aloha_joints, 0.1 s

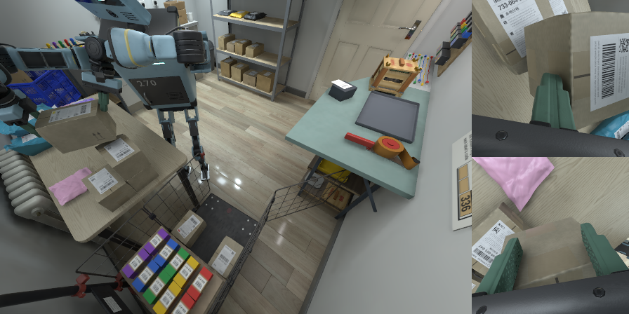R joints 138 52 -103 94 107 -108 114, 475 -342 1096, -18 -11 -98, -93 -30 20, 66. L joints 134 4 -88 107 -95 72 -67, 400 -136 1108, 35 -36 -86, 2 -92 40, 0. Torso joints 436. Base. Camera 1034 337 1490, -63 6 -77, 11 99 -2
[2.339, 0.070, -1.534, 1.862, -1.665, 1.248, -1.169, 0.00, 2.407, 0.914, -1.792, 1.648, 1.872, -1.884, 1.984, 0.60, 0.436, 0.000, 0.000, 0.000]

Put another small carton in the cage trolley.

[2.337, 0.075, -1.530, 1.865, -1.677, 1.235, -1.171, 0.00, 2.409, 0.904, -1.790, 1.652, 1.877, -1.883, 1.996, 0.60, 0.436, 0.001, 0.001, 0.004]
